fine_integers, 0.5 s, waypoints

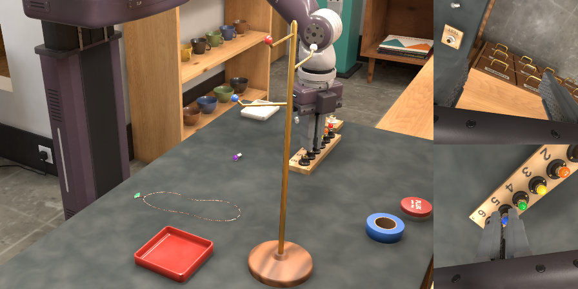R 611 -162 47, 0 0 -100, 54 84 0, 10. L 528 150 202, 0 -1 -100, -28 96 -1, 94. Camera 946 -1073 526, -46 76 -45, 86 52 -1
61112,-16168,4725,-8828,-30124,17,962,52836,14968,20200,4392,-31100,153,9400

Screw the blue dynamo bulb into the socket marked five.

61125,-16143,4696,-24366,-19854,-40,786,52817,14997,20201,4396,-31101,150,9400
